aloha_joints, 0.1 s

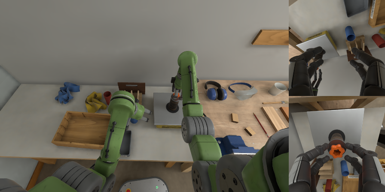R joints 8 9 52 51 59 -147 -118, 566 -266 153, 0 0 -100, -98 18 0, 38, tips 19 -27 147, 18 27 146, -18 28 147, -18 -28 146. L joints -32 23 -27 145 64 -152 -26, 442 -25 199, 37 -23 -90, 53 85 0, 72, tips 18 44 147, 18 -44 147, -18 -44 147, -18 44 147. Torso joints 847. Base. Camera 107 -10 790, 59 -7 -80, -13 -99 0
[-0.554, 0.407, -0.479, 2.525, 1.114, -2.660, -0.456, 0.57, 0.018, 0.044, 0.147, 0.018, -0.044, 0.147, -0.018, -0.044, 0.147, -0.018, 0.044, 0.147, 0.139, 0.164, 0.912, 0.882, 1.036, -2.564, -2.067, 0.30, 0.019, -0.027, 0.147, 0.018, 0.027, 0.146, -0.018, 0.028, 0.147, -0.018, -0.028, 0.146, 0.847, 0.000, 0.000, 0.000]

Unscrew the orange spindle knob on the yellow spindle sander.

[-0.554, 0.408, -0.479, 2.525, 1.114, -2.660, -0.456, 0.57, 0.018, 0.044, 0.147, 0.018, -0.045, 0.147, -0.018, -0.045, 0.147, -0.018, 0.044, 0.147, 0.139, 0.134, 1.007, 0.784, 0.981, -2.491, -1.635, 0.31, 0.019, -0.027, 0.147, 0.018, 0.028, 0.146, -0.018, 0.028, 0.146, -0.018, -0.028, 0.146, 0.847, 0.000, 0.000, 0.000]
